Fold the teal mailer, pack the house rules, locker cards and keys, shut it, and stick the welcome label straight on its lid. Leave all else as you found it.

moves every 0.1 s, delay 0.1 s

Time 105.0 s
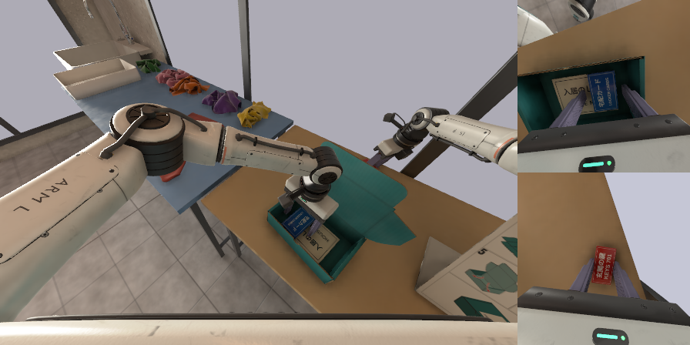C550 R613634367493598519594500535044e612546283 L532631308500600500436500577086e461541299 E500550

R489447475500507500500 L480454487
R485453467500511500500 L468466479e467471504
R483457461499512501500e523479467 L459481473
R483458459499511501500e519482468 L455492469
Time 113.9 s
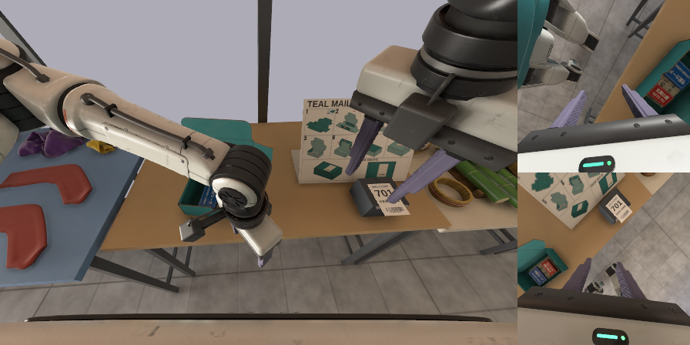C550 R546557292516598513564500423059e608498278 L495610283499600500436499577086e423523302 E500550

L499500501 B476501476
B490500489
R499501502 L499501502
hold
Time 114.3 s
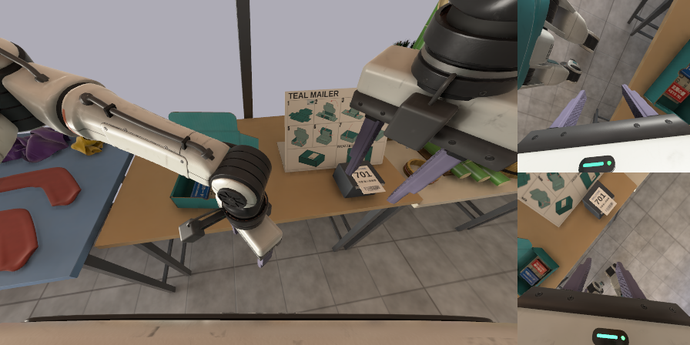C550 R546557292516598514564500423059e609498273 L495610283499600501436499577086e425523300 E500550

hold
hold
R500500500
hold
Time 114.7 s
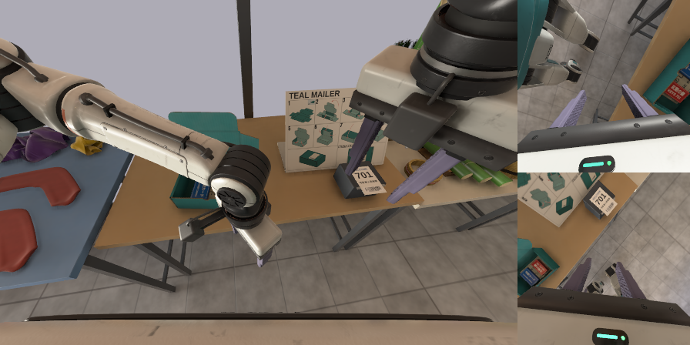C550 R546557292516598513564500423059e609498273 L495610283500600500436500577086e424523300 E500550

hold
hold
R499490525502485501481 L487483514500500500460
R497480551503470501500 L473465528500500500460
R495478561503464501500 L468458534500500500460
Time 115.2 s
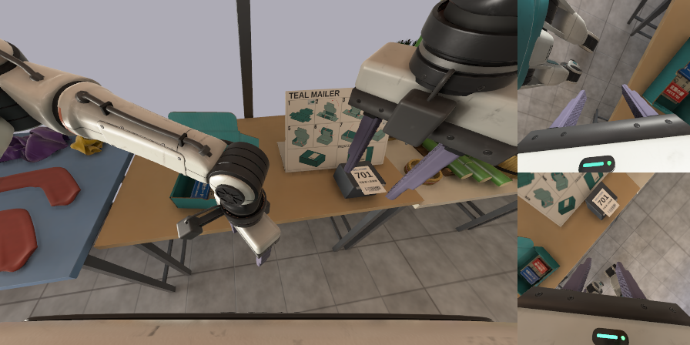C550 R545556296514598516571501429059e609499273 L492608285499600500436499577086e421522299 E500550

R492481561504463501500 L468459533500500500463
R486485560505462502500e493508512 L469459532
R479489560505462502500e487507516 L468459533
R472495559506463501500e481508520 L466461533
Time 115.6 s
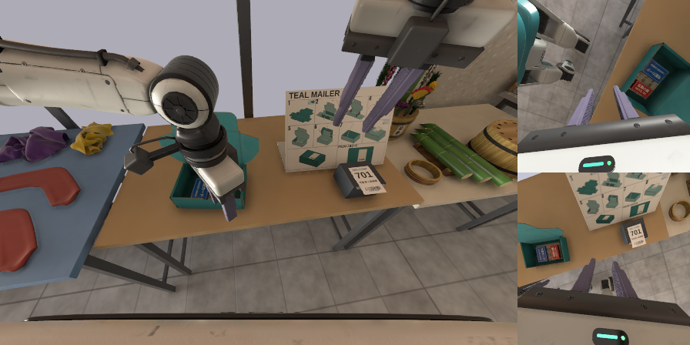C550 R542548322501597524597505476040e607504278 L479589300500600500436500577046e404515290 E500550

R468499557506463502500 L462464532500502501500
R466501554505463502500 L456472529500509500500
R466505551505462502500 L451481526501518499500e471504478
R466516543505461502500 L446490523501524498500e470509476
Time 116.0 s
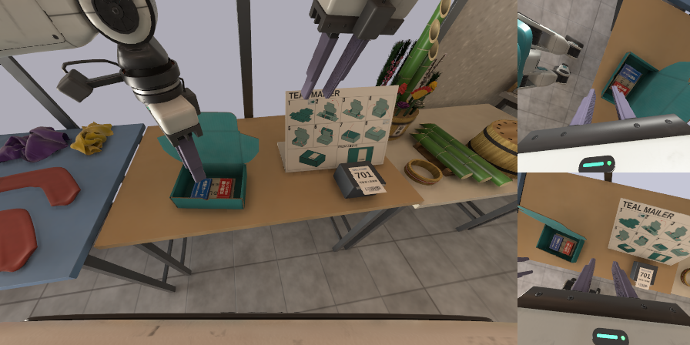C550 R529546346484595526595507531040e597508288 L462574313501600500440500580040e393513282 E500550

R468528532505461502500 L443496520501526498500e471513475
R471542518506462502500 L443500520501527498500e475515477
R474552506505462502500 L444502522502528499500e482512482
R476557499505463502500 L452505531502524499500
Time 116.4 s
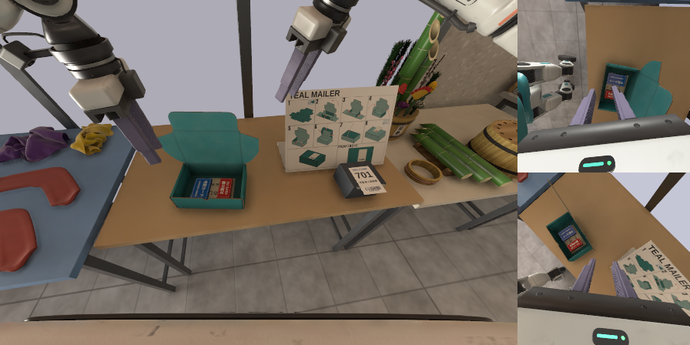C550 R516558360469593518562506578040e586517296 L438571322505600500474501596040e381518272 E500550

R477558497504464502500 L462509542501519499500
R477558498504469502500 L478513552501511500500
R477557498503475502500 L492517558
R480550498502485501500 L500525556
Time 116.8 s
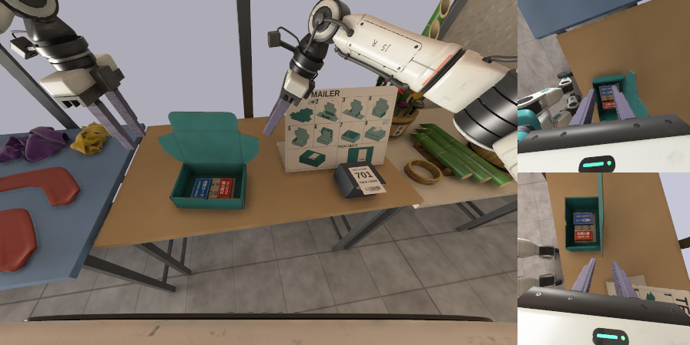C550 R505583359461592504515502599040e581532300 L421574339508600499501501600040e382522274 E500550

R483540500 L502533548501500501500e534510533
R490523500 L504539531e522512520
L504539515e509513509
R500499500 L504525505e502511504
